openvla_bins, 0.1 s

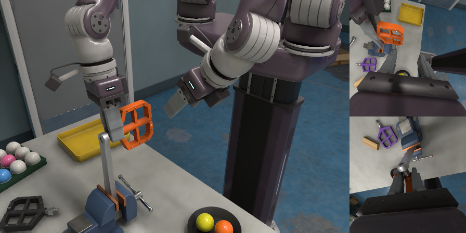R -128 34 646, 14 91 38, -51 -26 82, 24. L 15 -25 636, -46 42 78, 72 -35 60, 55. Base. Camera 614, 1 -86 -51

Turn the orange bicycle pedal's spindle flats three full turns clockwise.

128 128 128 122 131 123 0 128 128 128 128 128 128 150 128 128 128
